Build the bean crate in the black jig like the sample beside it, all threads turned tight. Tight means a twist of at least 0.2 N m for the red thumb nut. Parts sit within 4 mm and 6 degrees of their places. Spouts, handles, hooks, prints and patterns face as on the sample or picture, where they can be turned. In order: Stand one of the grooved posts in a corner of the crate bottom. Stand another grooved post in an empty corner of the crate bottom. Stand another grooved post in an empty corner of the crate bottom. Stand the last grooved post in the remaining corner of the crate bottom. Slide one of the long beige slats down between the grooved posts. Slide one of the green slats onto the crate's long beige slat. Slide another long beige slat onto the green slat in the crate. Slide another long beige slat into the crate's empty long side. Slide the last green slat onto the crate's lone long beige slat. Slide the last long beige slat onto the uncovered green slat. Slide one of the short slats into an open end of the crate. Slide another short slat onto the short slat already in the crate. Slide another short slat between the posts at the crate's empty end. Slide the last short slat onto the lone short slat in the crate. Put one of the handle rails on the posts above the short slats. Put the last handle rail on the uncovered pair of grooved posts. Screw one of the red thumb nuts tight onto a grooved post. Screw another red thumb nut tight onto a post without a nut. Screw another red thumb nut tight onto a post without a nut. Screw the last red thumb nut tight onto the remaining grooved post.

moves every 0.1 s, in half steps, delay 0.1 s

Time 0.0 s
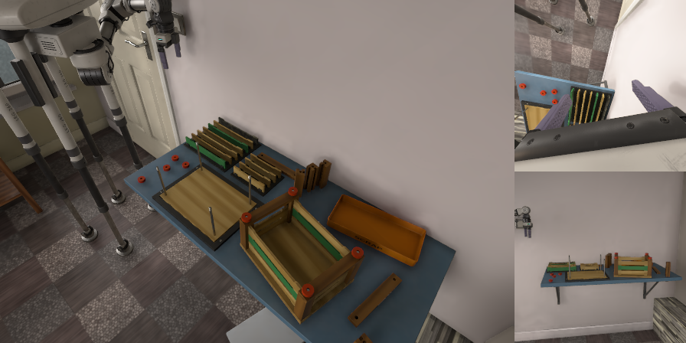C545 R407647567500600500527500596110e338612619

hold
B500499500
B501496501
B502493502
B503489502
B504485503
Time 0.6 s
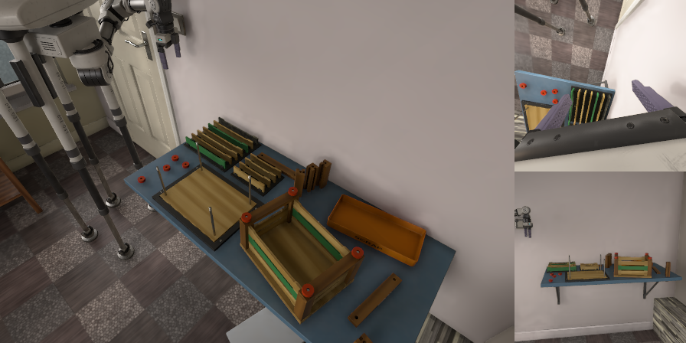C545 R407647565500600500526500597110e338612617

B504481504
B505477505
B506474505
B507472506
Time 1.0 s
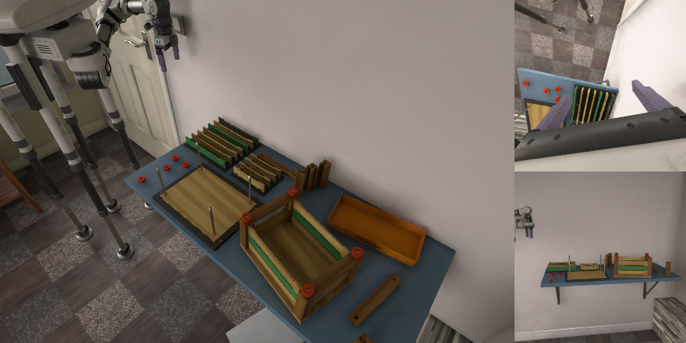C545 R406647558500600500525500597110e336612608

B508469507
B509466507
B509463508
B509461508
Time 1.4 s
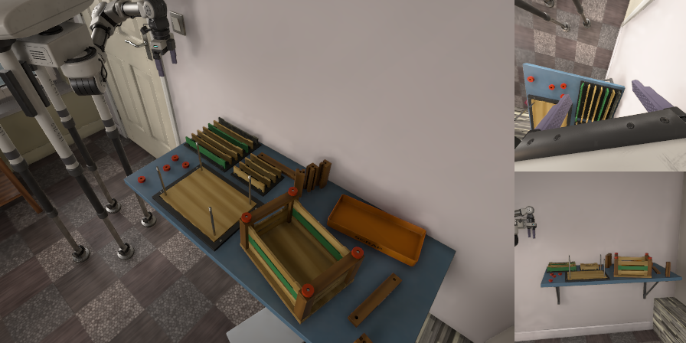C545 R406647547500600500523500597110e335612595

B510459509
B510458509
B511456509
B511455509
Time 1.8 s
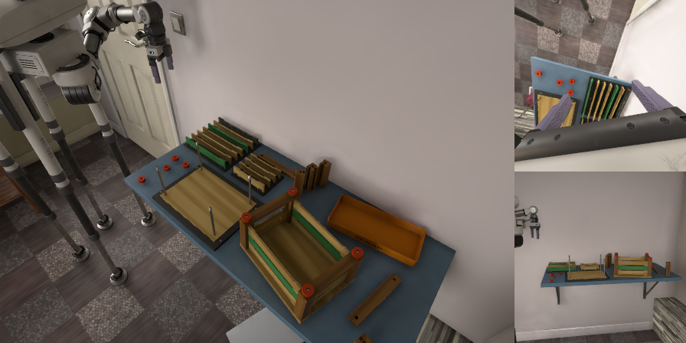C545 R405647532500600500521500598110e333612578

B511454509
B511454510
B512454510
B512454510
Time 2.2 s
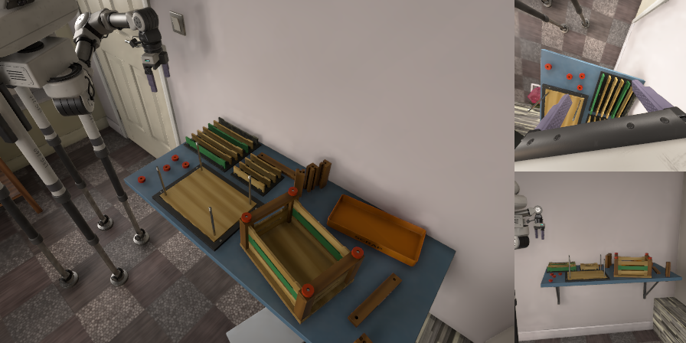C545 R405647516500600500518500598110e332612560

B511455509
B511456509
B511457509
B510458509
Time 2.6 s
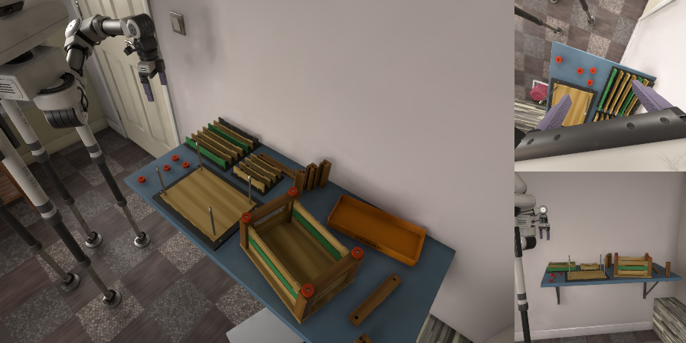C545 R406647500500600500515500599110e331612542

B510459509
B509462508
B509464508
B508467507
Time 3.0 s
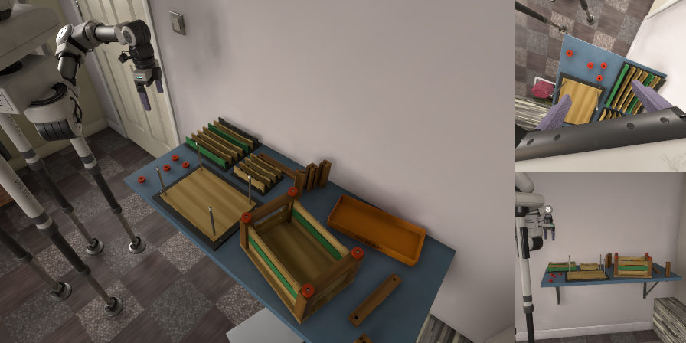C545 R406647485500600500513500599110e331612526

B508469506
B507473506
B506476505
B505479505
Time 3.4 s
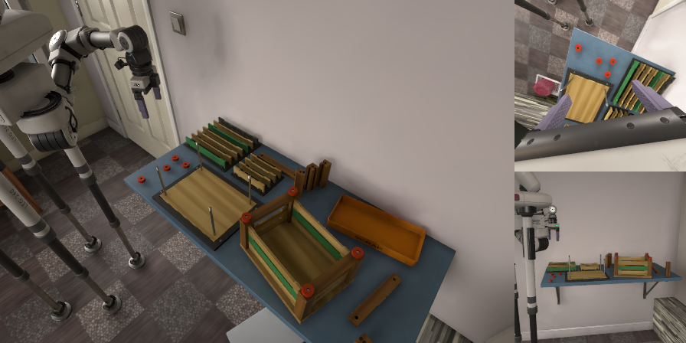C545 R407647475500600500511500599110e331612515

B504482504
B503486503
B502490502
B501494501
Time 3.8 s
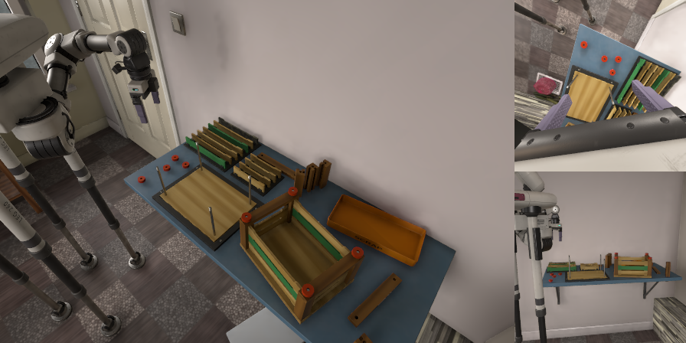C545 R408647469500600500510500600110e331612509

B501497501
B505496501
B512491504
B521484508
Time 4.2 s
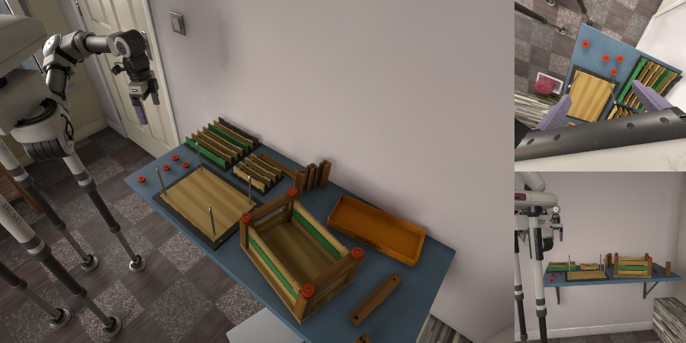C545 R408647468500600500509500600110e332612507

B530477511
B538471514
B544466516
B549463518
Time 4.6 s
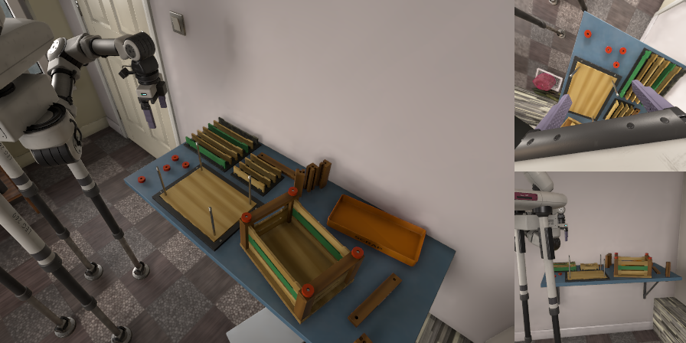C545 R419647461500600500506500600110e343612496

B552461519
B554459520
B554459520
B553460519
